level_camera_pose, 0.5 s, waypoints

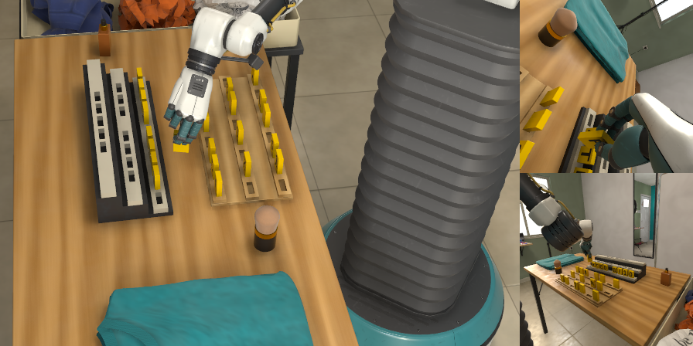R -84 1192 1280, -35 94 0, -1 0 -100, 6, tips 15 36 124, 24 57 126, 6 57 125, -10 43 56, -22 41 51. Base. Camera 1322, 4 71 70, 100 -6 0
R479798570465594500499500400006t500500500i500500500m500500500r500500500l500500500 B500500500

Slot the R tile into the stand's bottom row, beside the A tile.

R472794557478593528422500438000t502513496i499492497m500493496
